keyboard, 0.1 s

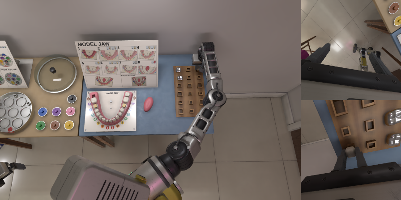R 274 1167 596, 0 100 0, -100 0 -1, 25. L -591 948 -10, 0 100 0, 79 0 61, 110. Base. Camera 1207, -1 95 32, 100 1 0

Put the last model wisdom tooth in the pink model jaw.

R> r9 x25
